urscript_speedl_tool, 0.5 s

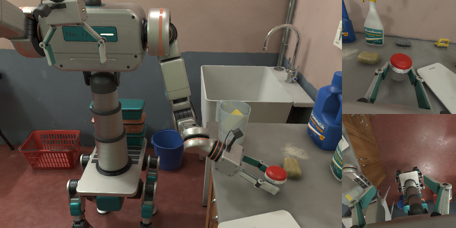R -277 288 792, 7 100 -1, -100 7 5, 144. L 313 609 639, 88 37 -28, -31 2 -95, 61. Camera 661, 0 50 86, 100 0 0

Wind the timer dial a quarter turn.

speedl(in_tool([0.041, -0.060, 0.149, 0.48, 0.08, 0.05]), a=5) # right
rq_move(39) # right
speedl(in_tool([-0.069, 0.050, -0.249, -0.41, 0.47, 0.43]), a=5) # left
rq_move(174) # left
